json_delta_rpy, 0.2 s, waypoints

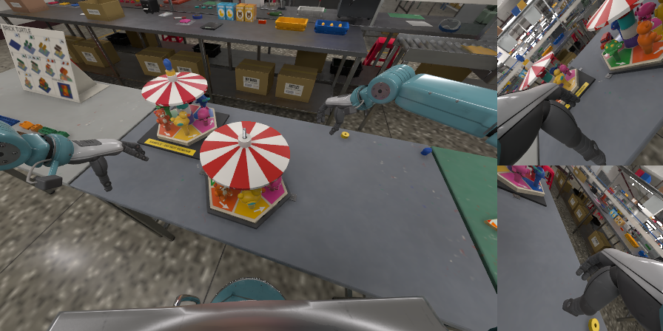R 642 -300 98, 0 1 -100, 95 30 0, 53, tips 15 13 125, 22 80 125, 4 81 125. L 453 330 107, 0 0 -100, -87 50 0, 96, tips 15 12 123, 21 -106 124, 4 -106 125. Base. Camera 171 -3 486, 61 -2 -79, -3 -100 0

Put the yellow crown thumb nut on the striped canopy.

{"right": {"position": {"x": 17.5, "y": -48.2, "z": -24.0}, "rotation": {"roll": -0.5, "pitch": 0.0, "yaw": -5.5}, "thumb": {"thumb_x": 0.1, "thumb_y": -0.5, "thumb_z": 0.0}, "index": {"index_x": 0.0, "index_y": 0.1, "index_z": 0.0}, "middle": {"middle_x": 0.0, "middle_y": 0.1, "middle_z": 0.0}}, "left": {"position": {"x": 0.4, "y": 0.1, "z": -0.4}}}
